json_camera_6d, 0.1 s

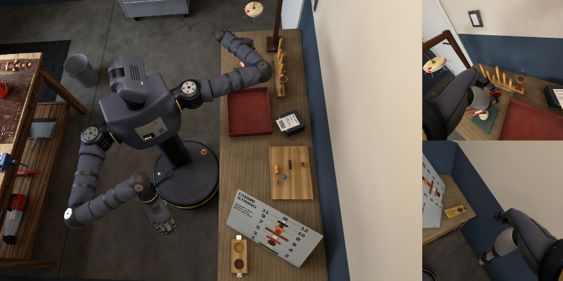R -167 296 1163, 11 38 92, 43 82 -39, 96, tips 15 -12 123, 21 106 124, 4 106 125, -13 107 122, -28 104 102. L 216 -458 1588, 40 62 68, -72 67 -19, 0, tips 18 -37 124, 19 -56 126, 7 -45 63, -10 -43 56, -22 -42 51. Camera 2424, -12 -38 -92
{"right": {"position": [-0.167, 0.296, 1.163], "rotation": [0.897, -0.437, 0.069, 0.427, 0.815, -0.391], "gripper": 0.096, "thumb": [0.015, -0.012, 0.123], "index": [0.021, 0.106, 0.124], "middle": [0.004, 0.106, 0.125], "ring": [-0.013, 0.107, 0.122], "little": [-0.028, 0.104, 0.102]}, "left": {"position": [0.216, -0.458, 1.588], "rotation": [0.568, 0.416, -0.711, -0.721, 0.668, -0.185], "gripper": 0.000, "thumb": [0.018, -0.037, 0.124], "index": [0.019, -0.056, 0.126], "middle": [0.007, -0.045, 0.063], "ring": [-0.010, -0.043, 0.056], "little": [-0.022, -0.042, 0.051]}}

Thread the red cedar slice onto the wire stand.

{"right": {"position": [-0.167, 0.296, 1.163], "rotation": [0.897, -0.436, 0.069, 0.427, 0.815, -0.392], "gripper": 0.096, "thumb": [0.015, -0.012, 0.123], "index": [0.021, 0.106, 0.124], "middle": [0.004, 0.106, 0.125], "ring": [-0.013, 0.107, 0.122], "little": [-0.028, 0.104, 0.102]}, "left": {"position": [0.199, -0.495, 1.604], "rotation": [0.573, 0.414, -0.707, -0.715, 0.674, -0.185], "gripper": 0.000, "thumb": [0.019, -0.055, 0.117], "index": [0.020, -0.039, 0.119], "middle": [0.007, -0.045, 0.063], "ring": [-0.011, -0.043, 0.056], "little": [-0.021, -0.041, 0.051]}}
